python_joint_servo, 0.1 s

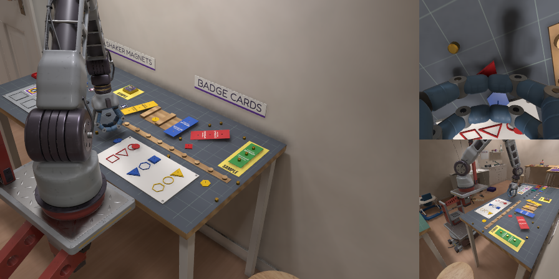R joints -40 43 114 -9 33 71, 624 278 833, -8 -18 -98, 92 -39 0, 0, tips 18 -7 130, 18 6 130, -18 6 130, -18 -6 130. Torso joints 448. Base. Camera -138 -694 1657, 67 46 -58, 59 -80 5
arm.servo_j([-0.706, 0.750, 1.997, -0.158, 0.584, 1.247])
arm.gripper.move(0.000)
arm.move_thumb(0.018, -0.007, 0.130)
arm.move_index(0.018, 0.006, 0.130)
arm.move_middle(-0.018, 0.006, 0.130)
arm.move_ring(-0.018, -0.006, 0.130)
torso.move(0.448)
base.move(0.000, 0.000, 0.000)

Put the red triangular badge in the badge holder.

arm.servo_j([-0.646, 0.699, 2.126, -0.146, 0.520, 1.339])
arm.move_thumb(0.018, -0.004, 0.128)
arm.move_index(0.018, 0.000, 0.126)
arm.move_middle(-0.018, -0.001, 0.126)
arm.move_ring(-0.018, 0.001, 0.126)
